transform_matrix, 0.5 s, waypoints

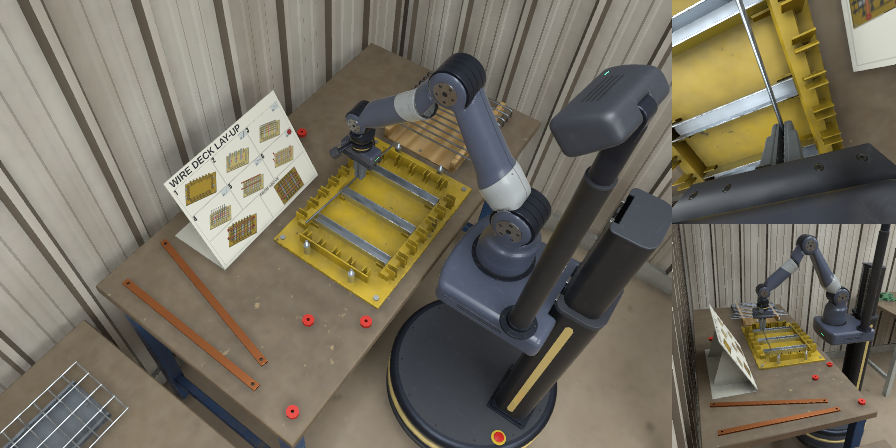R 523 -3 926, 0 -1 -100, 100 -7 0, 5. Base. Camera -86 917 2220, 35 -46 -81, -80 -60 0
matrix: 0.072 0.997 -0.005 0.523 0.997 -0.072 -0.005 -0.003 -0.006 -0.004 -1.000 0.926; gripper: 0.005
base: 0.000 0.000 0.000

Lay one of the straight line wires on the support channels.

matrix: -0.001 1.000 0.001 0.535 1.000 0.001 -0.001 0.008 -0.001 0.001 -1.000 0.904; gripper: 0.000
